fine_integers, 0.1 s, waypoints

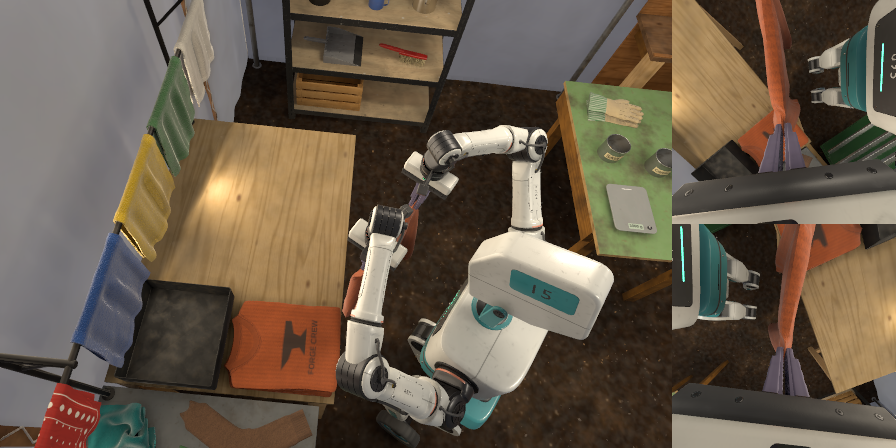R 377 -154 1242, 4 0 -100, 100 0 4, 5. L 377 83 1244, 3 0 -100, -100 0 -3, 5. Base. Camera 246 508 2304, 22 -40 -89, -81 -58 6
37723,-15408,124179,22047,22031,464,468,37709,8324,124372,-22091,22051,-319,471,0,0,0

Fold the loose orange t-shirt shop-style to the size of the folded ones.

37721,-15333,124256,21941,22042,458,414,37624,8348,124363,-22044,22038,-447,406,0,-1,-1253
